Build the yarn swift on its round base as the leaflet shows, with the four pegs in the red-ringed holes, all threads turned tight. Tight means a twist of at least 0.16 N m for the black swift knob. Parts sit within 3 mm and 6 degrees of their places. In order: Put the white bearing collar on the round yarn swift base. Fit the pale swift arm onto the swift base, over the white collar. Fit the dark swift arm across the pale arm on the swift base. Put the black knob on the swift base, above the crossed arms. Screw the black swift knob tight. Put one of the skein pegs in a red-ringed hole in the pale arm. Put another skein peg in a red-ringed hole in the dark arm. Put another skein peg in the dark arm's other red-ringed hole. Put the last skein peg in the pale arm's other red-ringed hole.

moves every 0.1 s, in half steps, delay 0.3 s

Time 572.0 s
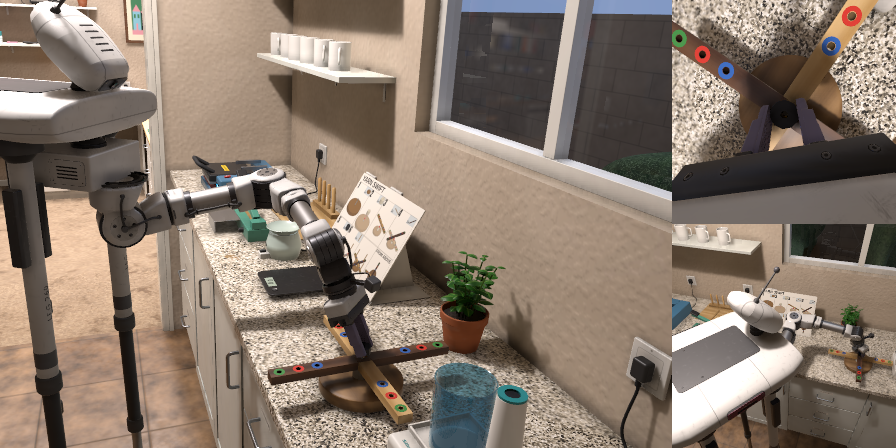C519 R523663523539591483461500408031e463602615

hold
hold
hold
hold
hold
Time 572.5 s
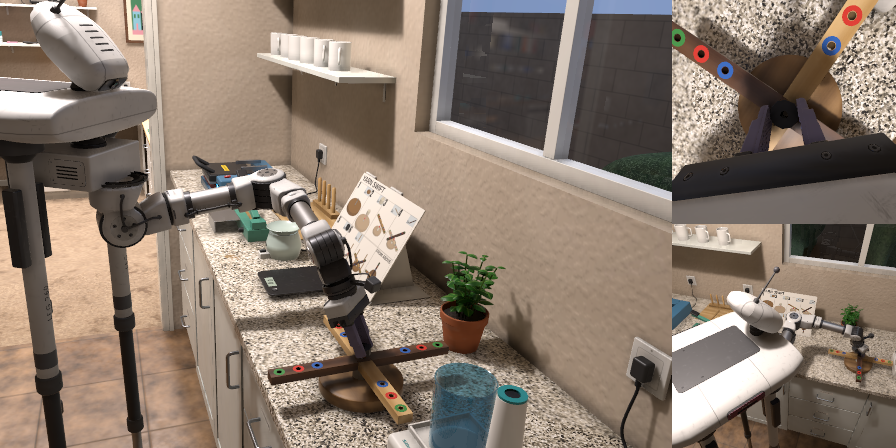C519 R523663523539591483461500408043e463602615

R500500500500500502500
R498500500504500507500
R498500500507498515500
R498500500509498521500
R497500503510500526500
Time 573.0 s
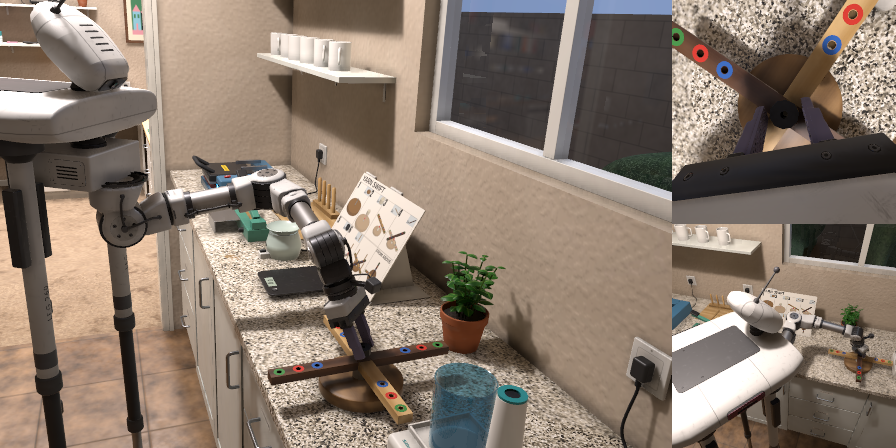C519 R522663523537592484461500408043e463602614

R496500501511500528500
R496500501513500528500
R496500501513500528500
R496500501510500524500
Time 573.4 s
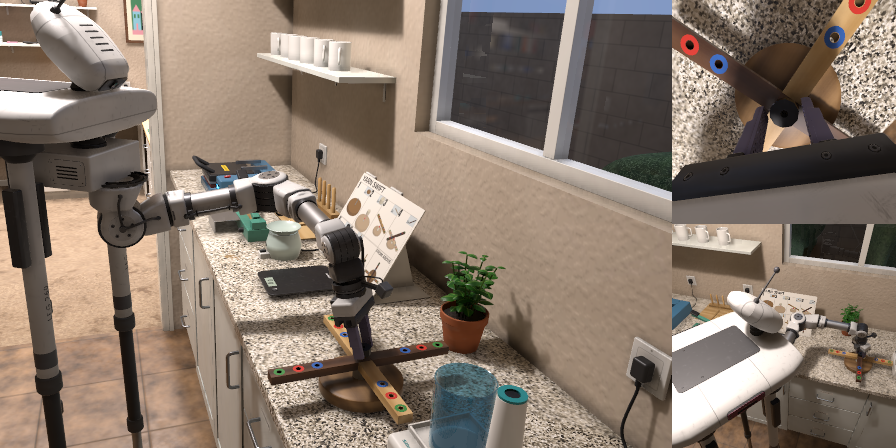C519 R522663524519598492461500408043e465603606

R496500501506500517500
R496500501504500509500
hold
hold
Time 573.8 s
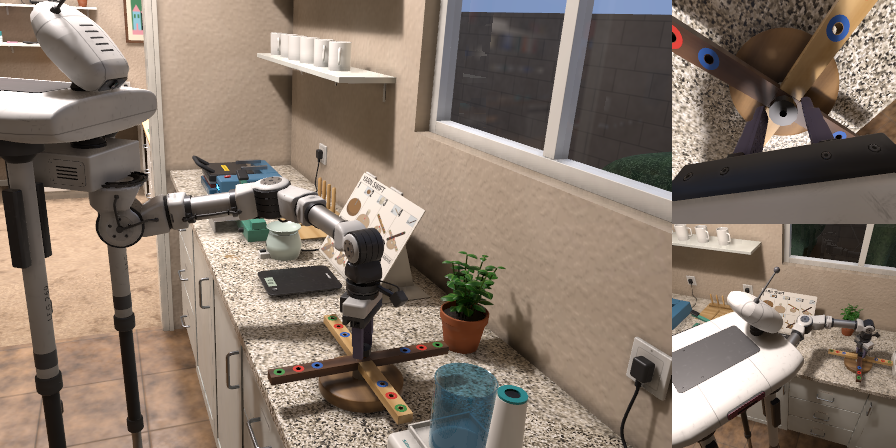C519 R521663524502600499461500408043e467604598

hold
R504502501
R507506503
hold
hold
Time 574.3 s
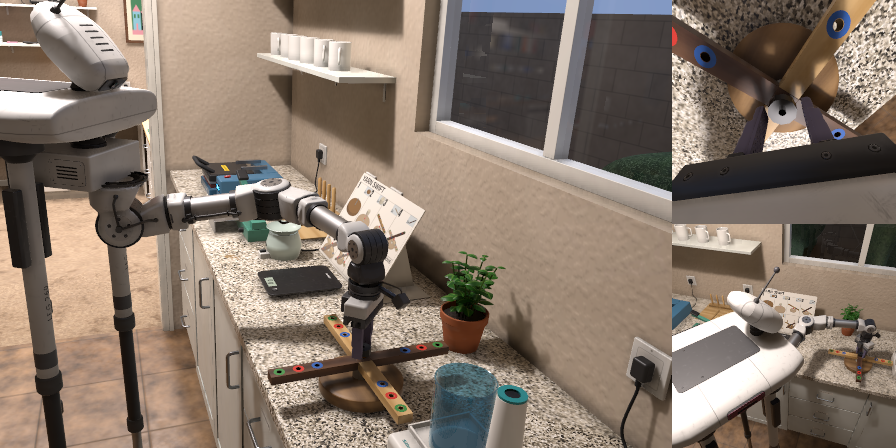C519 R521663524500600500461500408043e467604597

hold
R500500500500458500500
R500500500500416500500
R500500500500402500500
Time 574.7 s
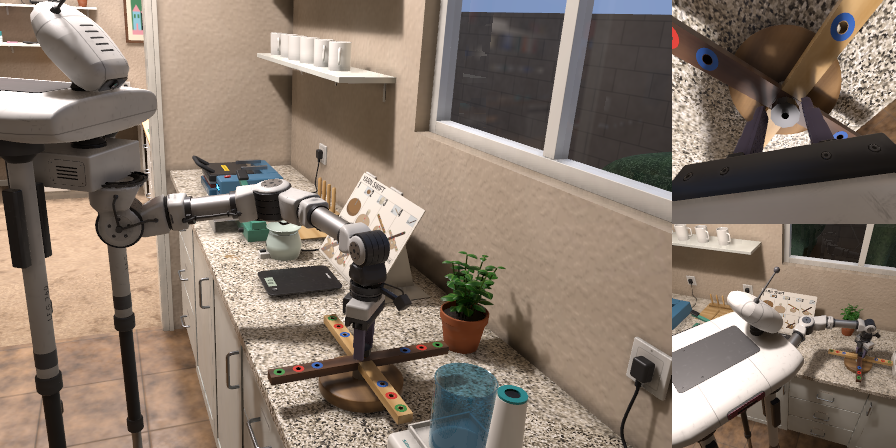C519 R521664524500600500461500408043e467604596

R500498498500400500500
R500498498500400500500
R500500500500400500500
R500500500500400500500
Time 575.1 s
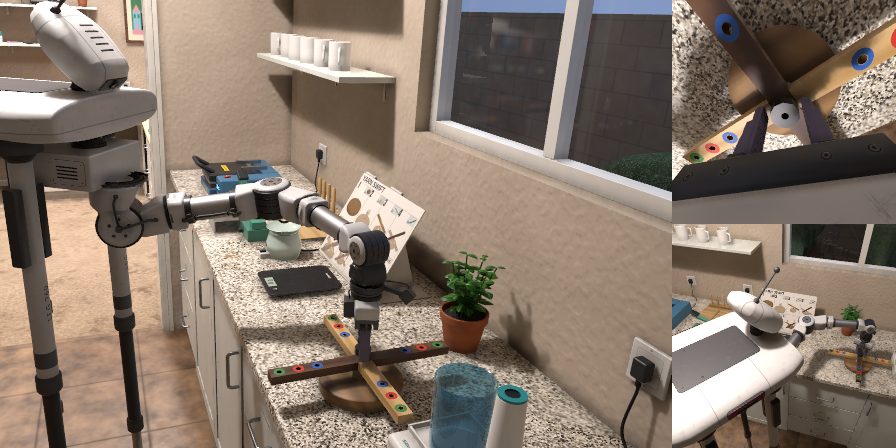C519 R521664524500600500518500402043e467602596

R502500500500400500500
R502500500500400500500
R500500500498406500500
R500500500498442500500
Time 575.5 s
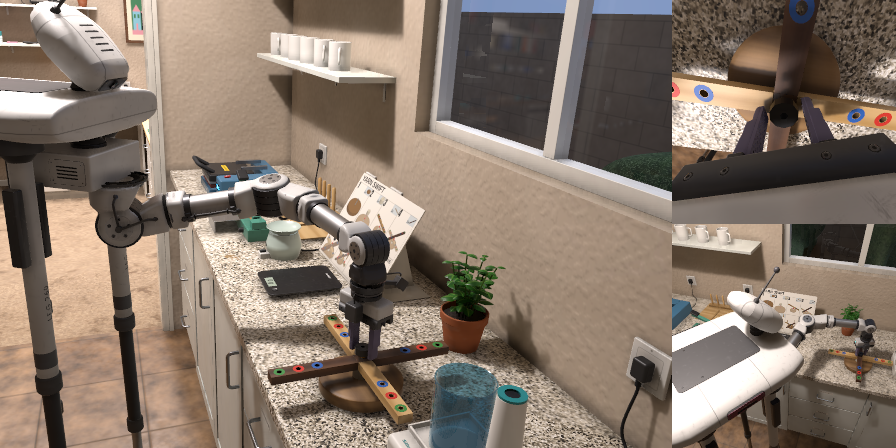C519 R521664524500600500581500441043e467600595

R500500500500480500500
hold
R500500500500500500460
R500500500500500500460
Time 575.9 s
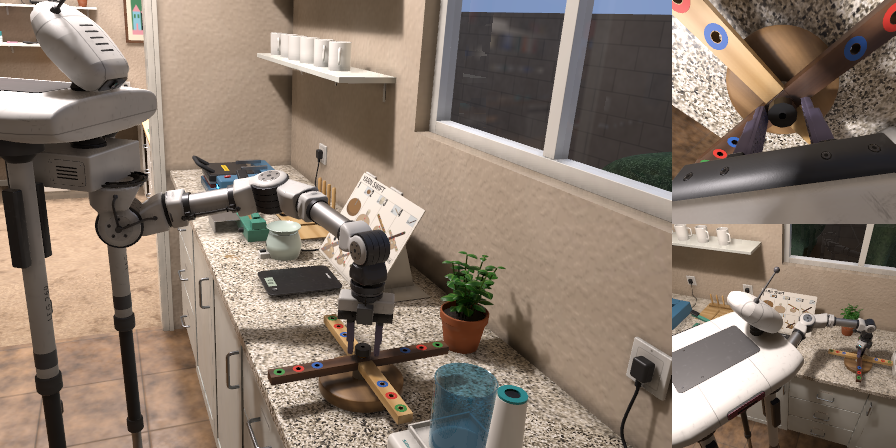C519 R522664524500600500600500491043e467599595

R500500500500500500460
hold
R500500500500500500460
hold
hold
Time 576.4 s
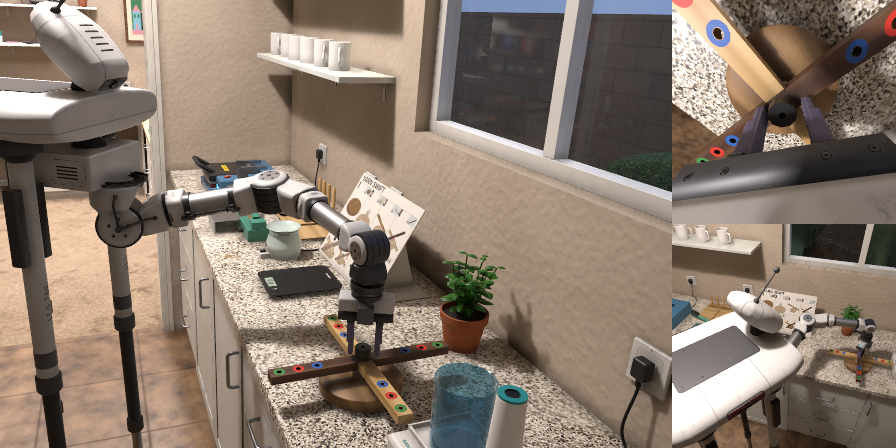C519 R522664524500600500600500492034e467599595

hold
R502502500500508500500
R502502500500546500500
R502502500500586500500
R502502500500606500500
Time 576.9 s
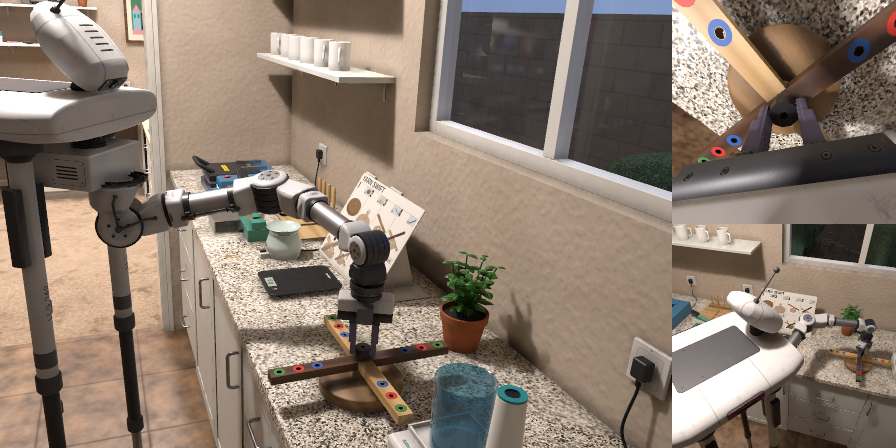C519 R521664524500600500600500491031e467599595

R502502501500610500500
R502502501500610500500
R500502502500610498500
R500502502500612498500
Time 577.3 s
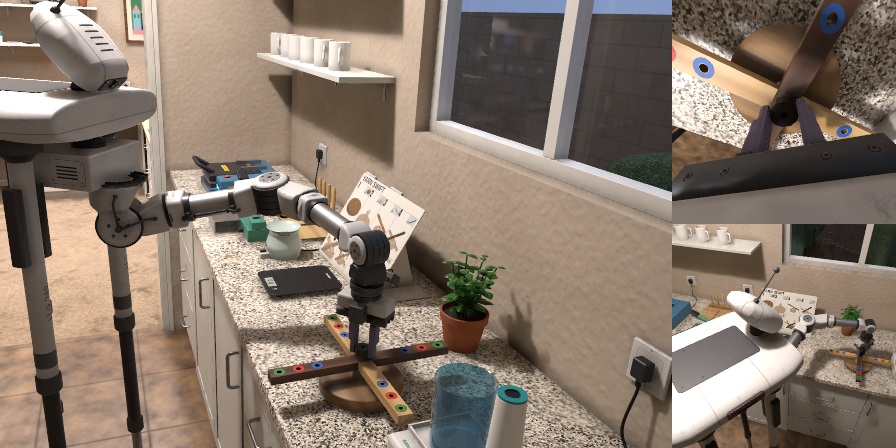C519 R521664524500600500575500434031e467601596

R500502502500610500500
R500502502500610500500
R500504502500610500500
R501504504500610500500
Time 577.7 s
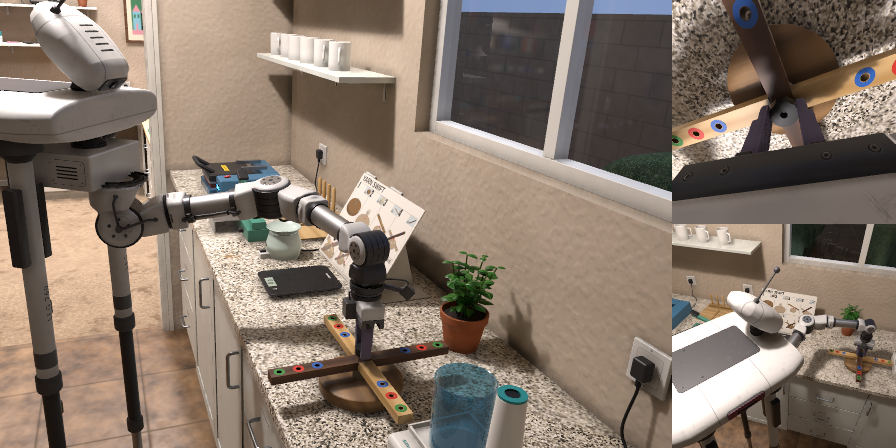C519 R521664524500600500502500400031e467603596

R503504503500608500500
R503504503500608500500
R503504503500610500500
R503504503500610500500
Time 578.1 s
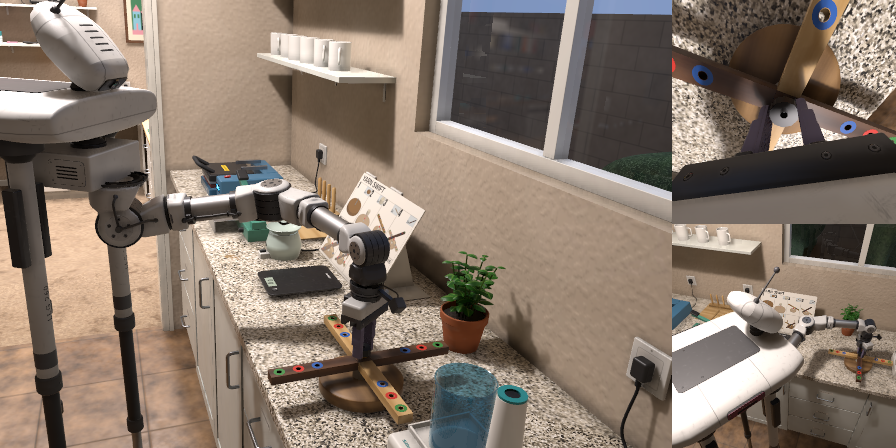C519 R521664524500600500428500430031e468605596

R503504503500610500500
R503504503500608500500
R503504503500608500500
R505504503500610500500
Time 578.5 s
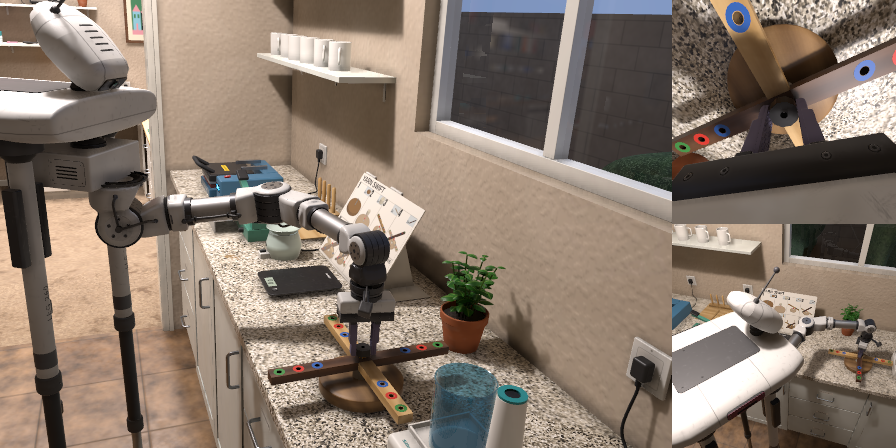C519 R521664524500600500400500505031e468606596

R505504503500610500500
R505504503500608500500
R504504501500608500500
R504504501500610500500
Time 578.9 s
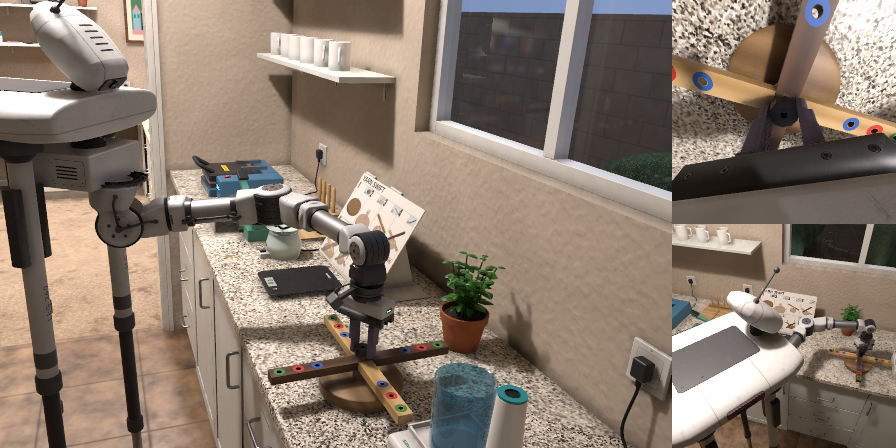C519 R521664524500600500436500577031e468607596

R504504501500610500500
R504504501500610500500
R504504501500602500500
R504504501500564500500
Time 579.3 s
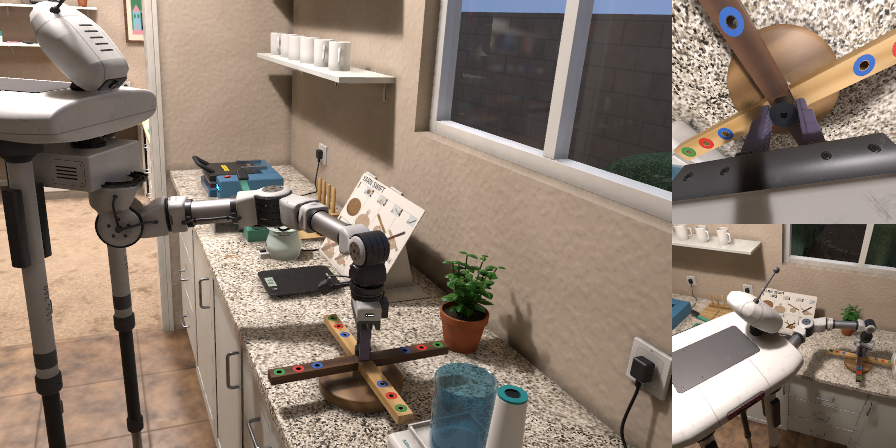C519 R521664524500600500513500599031e468608596

hold
hold
hold
R504504501500498500512
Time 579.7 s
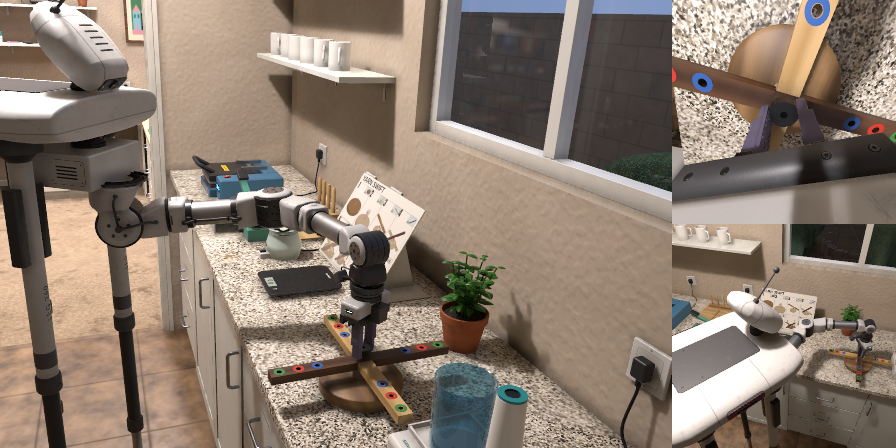C519 R521664524500600500566500575031e468609596

hold
hold
hold
R500500498500500500500
hold
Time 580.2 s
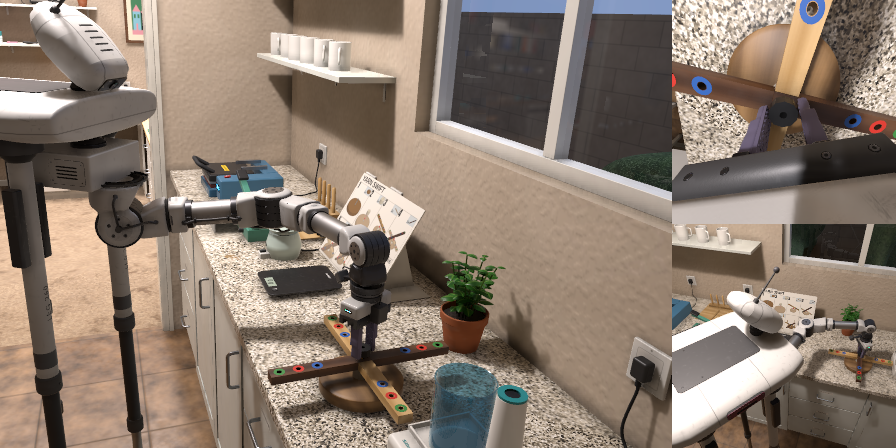C519 R522665524500600500566500575043e468609596

R500498500500476500500
R500500502500432500500
R500500502500402500500
R500500500500394500500
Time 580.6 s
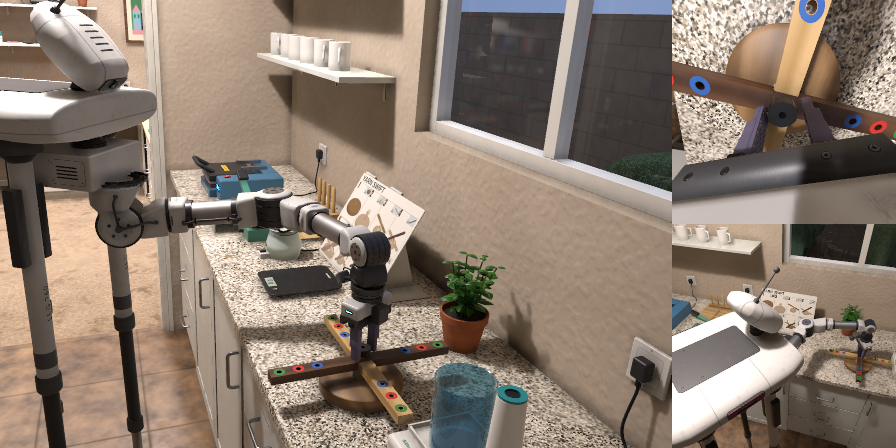C519 R522665524500600500560500580043e468609596

R500500500500394500500
R500500502500392500500
R500500502500392500500
R500500500500392500500
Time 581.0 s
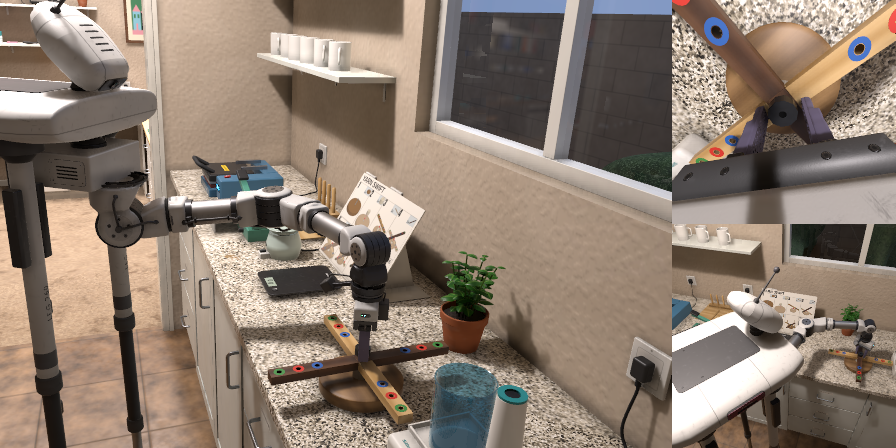C519 R522665524500600500489500599043e468608596

R500500500500392500500e500500500
R498500500500392500500
R498500500500394500500
R500498500500394500500
